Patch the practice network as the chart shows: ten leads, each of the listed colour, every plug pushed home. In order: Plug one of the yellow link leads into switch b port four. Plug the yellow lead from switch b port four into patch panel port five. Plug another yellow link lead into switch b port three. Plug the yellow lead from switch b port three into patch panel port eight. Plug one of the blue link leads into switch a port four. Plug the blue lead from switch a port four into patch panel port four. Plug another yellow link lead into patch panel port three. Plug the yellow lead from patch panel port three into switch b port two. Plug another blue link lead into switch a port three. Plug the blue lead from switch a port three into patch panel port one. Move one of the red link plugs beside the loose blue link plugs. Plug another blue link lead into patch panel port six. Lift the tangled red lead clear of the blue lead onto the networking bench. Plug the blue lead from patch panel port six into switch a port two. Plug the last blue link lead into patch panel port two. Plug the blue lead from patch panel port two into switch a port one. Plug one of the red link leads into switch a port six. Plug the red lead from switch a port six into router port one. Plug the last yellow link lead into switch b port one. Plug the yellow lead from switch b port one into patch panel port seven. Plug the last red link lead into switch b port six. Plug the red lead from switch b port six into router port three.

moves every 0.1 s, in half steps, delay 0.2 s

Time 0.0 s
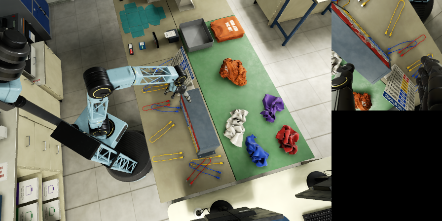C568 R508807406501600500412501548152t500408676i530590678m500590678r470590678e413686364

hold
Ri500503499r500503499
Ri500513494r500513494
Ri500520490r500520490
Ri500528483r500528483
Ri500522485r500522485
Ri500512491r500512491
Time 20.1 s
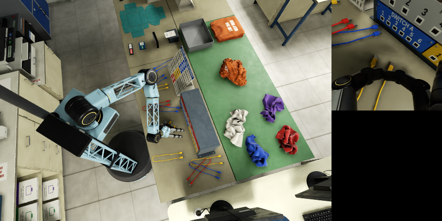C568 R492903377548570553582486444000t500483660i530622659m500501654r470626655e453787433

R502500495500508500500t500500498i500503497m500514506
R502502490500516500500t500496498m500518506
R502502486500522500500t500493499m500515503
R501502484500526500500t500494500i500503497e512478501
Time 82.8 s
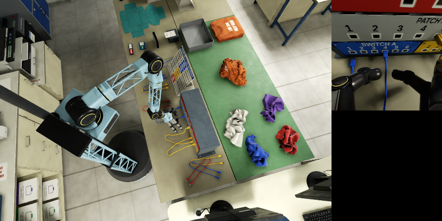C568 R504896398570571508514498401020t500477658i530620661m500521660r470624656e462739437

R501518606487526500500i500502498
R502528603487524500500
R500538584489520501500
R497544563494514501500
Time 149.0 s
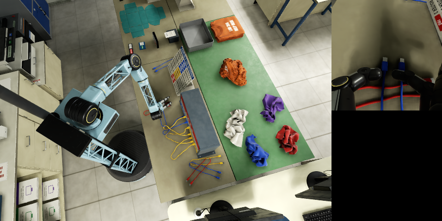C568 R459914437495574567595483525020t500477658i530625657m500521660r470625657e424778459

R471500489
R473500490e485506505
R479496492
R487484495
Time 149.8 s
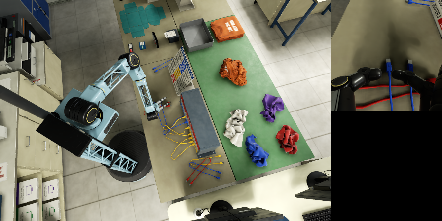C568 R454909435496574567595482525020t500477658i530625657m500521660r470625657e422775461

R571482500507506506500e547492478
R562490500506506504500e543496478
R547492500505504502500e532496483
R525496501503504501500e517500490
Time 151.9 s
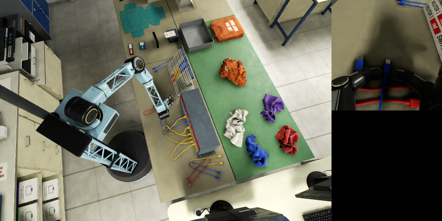C568 R469914441487570570594486532015t500479658i530625657m500518660r470625657e430781454

Rt500503500m500495500
Rt500499500m500499499
Rt500504497i500498502m500490494r500498502
Rt500511493i500495505m500481487r500494505
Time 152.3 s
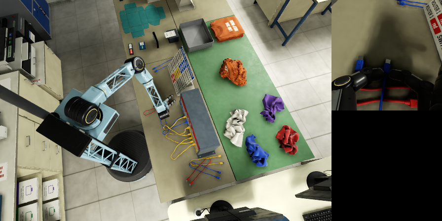C568 R469914441487570570594486532009t500482658i530625657m500514661r470625657e430781454

Rt500513493i500491508m500479487r500492507
Rt500509495i500491507m500485492r500492506
Rt500507496i500492506m500490494r500492506
Rt500508495i500492506m500487493r500492506
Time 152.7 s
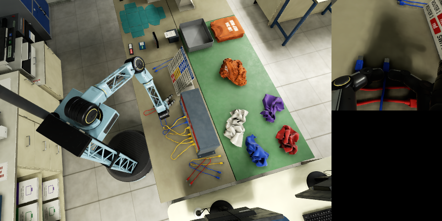C568 R469914441487570570594486532007t500482657i530620662m500512659r470620661e430781454

Rt500510494i500492505m500485491r500492506
Rt500512493i500493505m500482489
Rt500513492i500496502m500480487r500492506
R500500500t500515490i500496502m500478485
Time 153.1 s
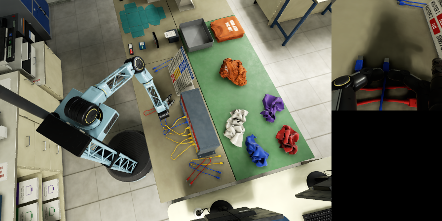C568 R469914441488570570594485531007t500482657i530610669m500512659r470616664e430781454

R500484496i500500499r500492506
R504466489t500517490m500475485r500493505
R508448481e507472506
R510444473t500516491m500477486e509472505
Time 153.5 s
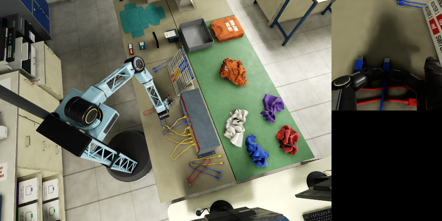C568 R469912440488570570594485531006t500482657i530600675m500512659r470610669e431778455

R506462480t500514492m500479487e507484501
R503484492t500515490m500477484
Rt500517489m500475482
Rt500514491i500506496m500479486r500500499
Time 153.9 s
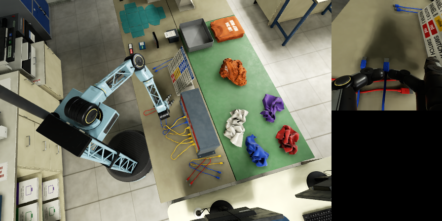C568 R471903436488570570594485531006t500483658i530601675m500512661r470607671e432774456

Rt500512492m500482488r500506496
Rr500506496
Rr500506496
Ri500506496r500506496
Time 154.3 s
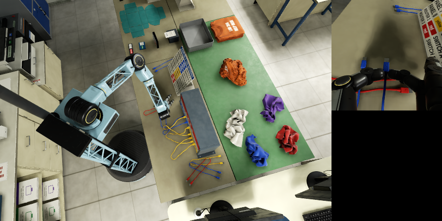C568 R471903436487570570594486532006t500483658i530601674m500512661r470607671e432775456

Rr500506495
Rr500506495
Ri500506496r500506495
Rr500506495
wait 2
R494472492500508500500
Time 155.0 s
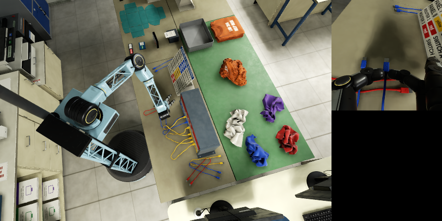C568 R471903436487570570594486532006t500483658i530602674m500512661r470614666e432775456

R488442484500516500500
R482414475501524502500e501432517
R477404471501526502500e498424519
R478396468499528503500e499416516
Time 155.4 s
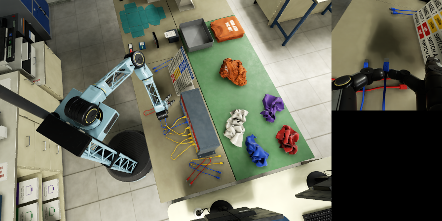C568 R469893433494570571597486522006t500483658i530602674m500512661r470614666e432766458

R478394468500530504500e502410513
R481396465502536504500e507408506
R487404462502542504500e514406498
R501428455502552504500e526418485
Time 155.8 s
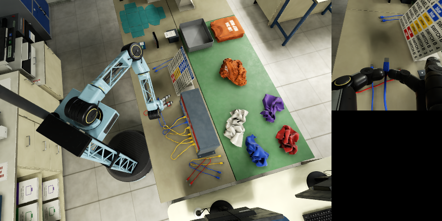C568 R465872427509570571599487500006t500483658i530602674m500512661r470614666e432748461

R514454454502560504500e532432478
R524476453504564505500e538450473
R529490453504564505500e538456473
R531502452502564504500e536460472
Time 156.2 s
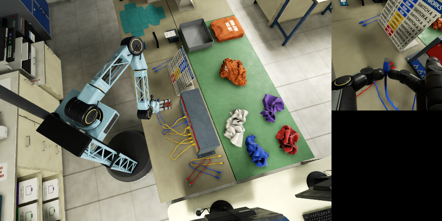C568 R467861417535569563591490460006t500483658i530603674m500512661r470614666e438733457

R532508456501564502500e529466473
R539532462503562501500e529488477
R547560464504556503500e532516478
R552582475501546502500
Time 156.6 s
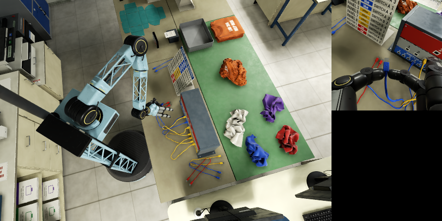C568 R475863408557569544565494425006t500483658i530603674m500512661r470614666e445728451

R551594482501536502500
R548600489500532500500e526562481
R548602489500530500500
R552600493500528500500
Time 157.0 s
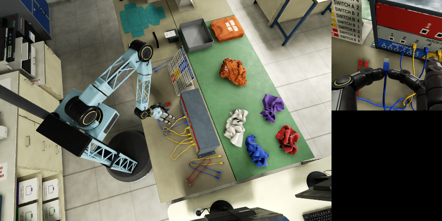C568 R486881403567569528542496409006t500483658i530603674m500512661r470614666e452738447

R557592495501526502500e517558481
R570578502501520502500
R575560513
R570536518498504501500
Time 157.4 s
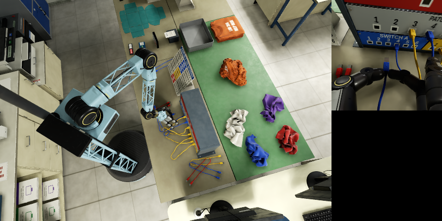C568 R496898402570569517526497404006t500483658i530603674m500512661r470614666e456747443

R556518516
R534504511
hold
hold
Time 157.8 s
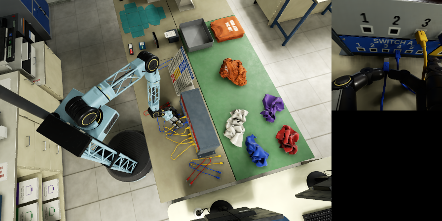C568 R509905405571569514522496403006t500483658i530605672m500512661r470614666e459751440

hold
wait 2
R512502506
R520502510e500498500
R519500508
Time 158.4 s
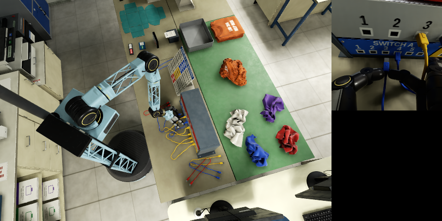C568 R510905405571569513522496403006t500483658i530605672m500512661r470614666e459751439

hold
hold
R503498501
hold
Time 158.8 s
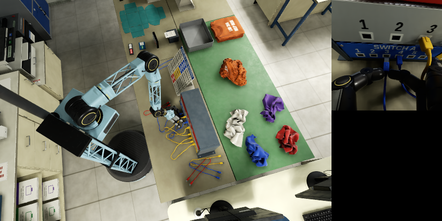C568 R512905406571569514522497403006t500483658i530604673m500512661r470614666e459751440

R505498502499498498500
R508500503500498496500
R511500504
R512498503
R512498503
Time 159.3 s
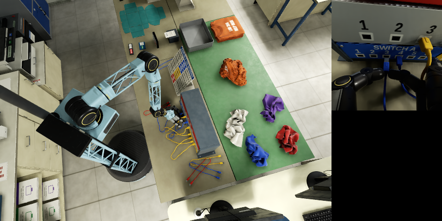C568 R512905406573567514522497402006t500483658i530604673m500512661r470614666e459752440

R511498504
R508498503
hold
hold
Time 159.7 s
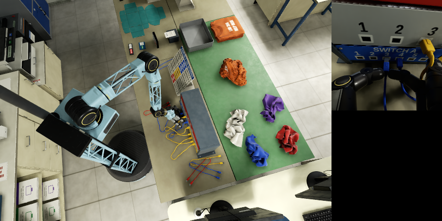C568 R514905407573567514521497402006t500483658i530604673m500512661r470614666e459752440

R495498498
R487498495
R489500496
R495500498
hold
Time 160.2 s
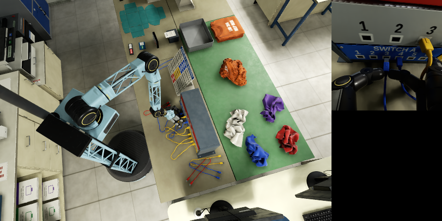C568 R512905406573567514522497402006t500483658i530604673m500512661r470614666e459752440

hold
R503500501
R508500503
R511500504
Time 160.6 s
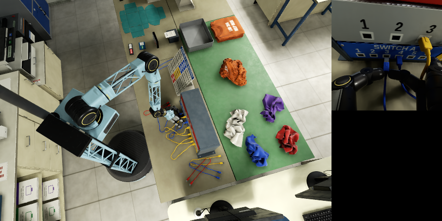C568 R512905406573567515523497403006t500483658i530604673m500512661r470614666e459752440

R511500504
R510500502
R510498502
R510498502
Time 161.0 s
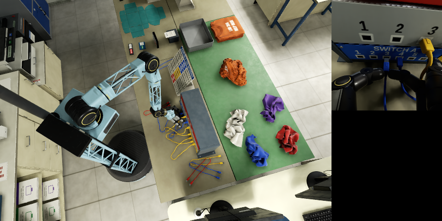C568 R513906407573567514522497403006t500483658i530604673m500512661r470614666e459752439

hold
hold
R500498500498496501500
R495498498
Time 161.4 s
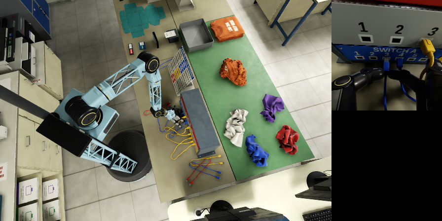C568 R514905407573567514522497402006t500483658i530604673m500512661r470614666e459752439

R494498501
R497500504
R504500505
R509500505
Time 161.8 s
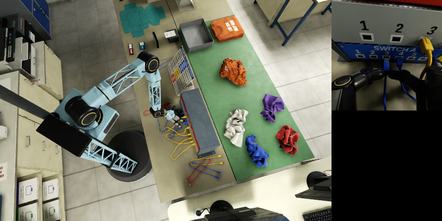C568 R512905407573567515523496403006t500483658i530604673m500512661r470614666e459752440

R511500504
R510498502
R508498503
hold
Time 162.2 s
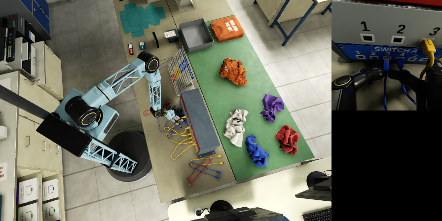C568 R513906407573567514523496403006t500483658i530604673m500512661r470614666e459752439

hold
R500498500
R495498498e495500504
R496500495
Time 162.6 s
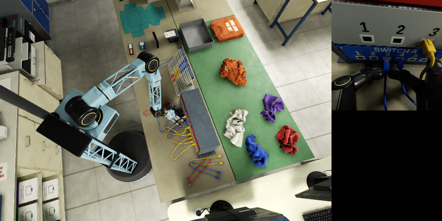C568 R514905407573567514522496403006t500483658i530604673m500512661r470614666e459752439

R500500496
R505500496
R508500498
R510500502
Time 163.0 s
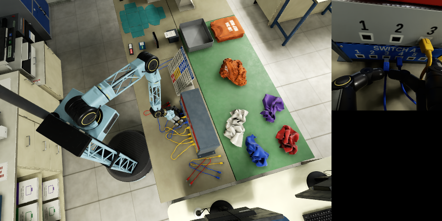C568 R513905406573567515523496403006t500483658i530603673m500512661r470614666e459753440

R508500503
R508498503
hold
hold
R501500502
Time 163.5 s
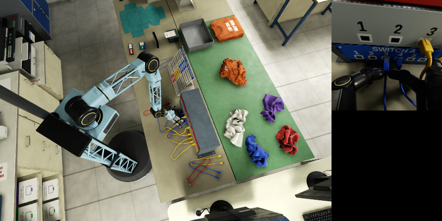C568 R514905406573567514523496403006t500483658i530603673m500512661r470614666e459752439

R496498500
R496496500
R497494504
R503496505
R506498504
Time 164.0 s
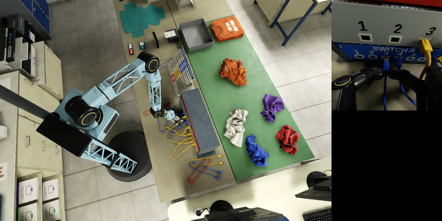C568 R513905406573567515523496403006t500483658i530603673m500512661r470614666e459752439

R510500502
R510498502
hold
hold
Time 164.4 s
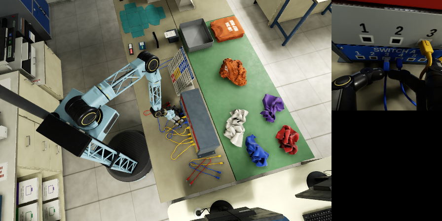C568 R514905406573567515523496403006t500483658i530603673m500512661r470614666e459752439

hold
R500498500
R495500498
R496504500
